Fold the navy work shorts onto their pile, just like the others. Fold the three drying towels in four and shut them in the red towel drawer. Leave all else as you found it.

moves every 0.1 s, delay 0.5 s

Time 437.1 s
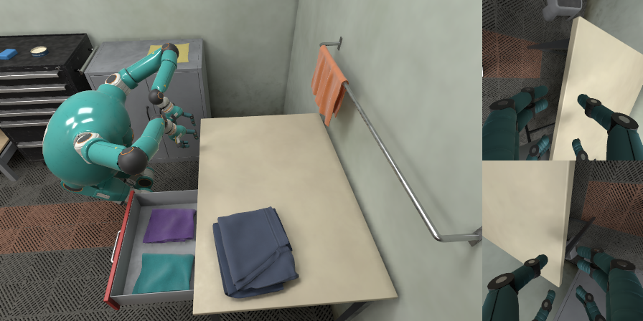C548 R446737495544581538417553482044t500469645i512530646m488530647e419672401 L439738522553585508583447517044t500531645i512470646m488470646e416669589

B558500500
B550501499
B542501499
B532500500
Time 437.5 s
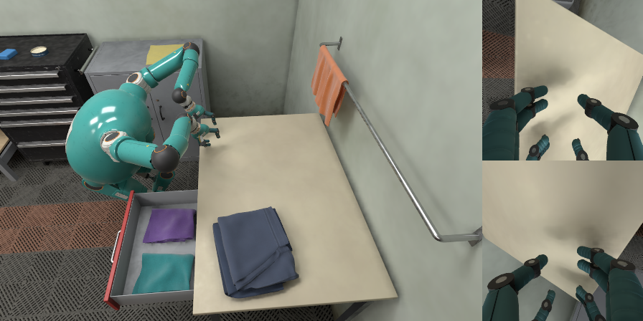C548 R474737498544582538417553482044t500469645i512530646m488530647e446672403 L467738524552585508583447517044t500531645i512470646m488470646e443669592

B520500501
hold
hold
hold
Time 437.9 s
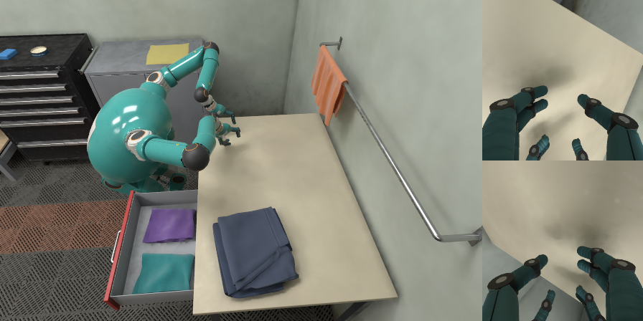C548 R497737500544582538417553482044t500469645i512530646m488530647e468672405 L490738526552585508583447517044t500531645i512470646m488470646e466669594

hold
hold
hold
hold
